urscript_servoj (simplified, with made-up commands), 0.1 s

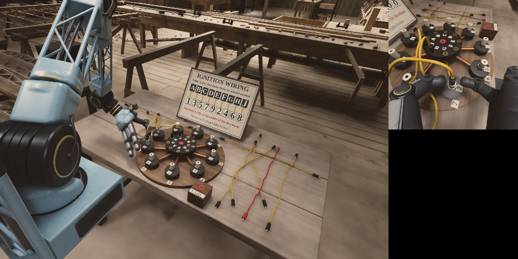R joints -24 52 14 115 114 -67 80, 571 119 960, 17 -77 -62, -98 -21 -1, 29, tips 0 -27 158, 30 120 161, 0 25 160, -30 119 162. Torso joints 643. Base. Camera -124 -454 1621, 75 35 -56, 46 -88 6
servoj([-0.4135, 0.9019, 0.2449, 2.0044, 1.9952, -1.1735, 1.3977])
rq_move(207)
set_thumb([0.000, -0.027, 0.158])
set_index([0.030, 0.120, 0.161])
set_middle([0.000, 0.025, 0.160])
set_ring([-0.030, 0.119, 0.162])
set_torso([0.643])
set_base([0.000, 0.000, 0.0000])

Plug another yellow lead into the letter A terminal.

servoj([-0.2819, 0.8171, 0.3100, 2.0647, 2.0095, -0.9837, 1.3230])
set_index([0.030, 0.124, 0.158])
set_middle([0.000, 0.026, 0.161])
set_ring([-0.030, 0.124, 0.157])
set_base([0.000, 0.000, 0.0002])
